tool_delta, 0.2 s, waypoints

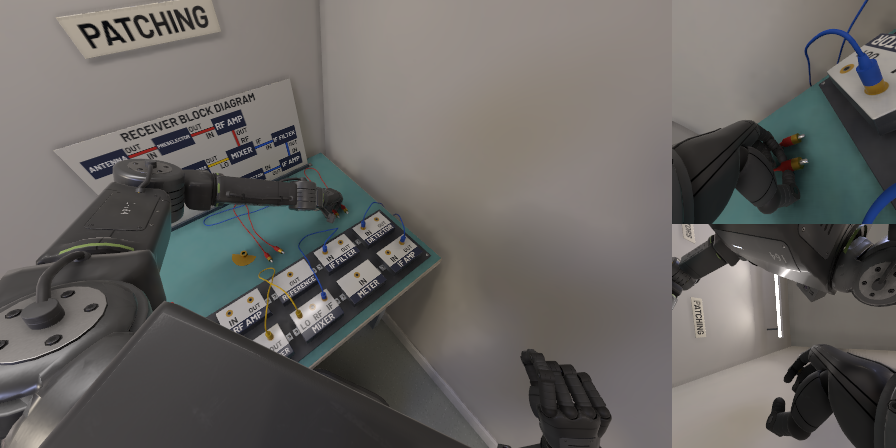R 259 364 64, -4 -8 100, -41 -91 -9, 12, tips 14 22 90, 14 57 91, 5 36 63, -8 34 55, -18 33 50. L -6 599 496, 6 100 8, -56 10 -82, 4, tips 15 -26 91, 16 -49 92, 6 -37 63, -8 -34 56, -18 -33 50. Base. Head 22 53. Camera 1451, 0 80 60, 100 0 0

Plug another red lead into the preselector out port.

R500500500500499500501t500499500i500500500m500500500r500500499l500501498 L501500500500500501496t503477485i505521484m500500496r500500497l500500498 B500500500
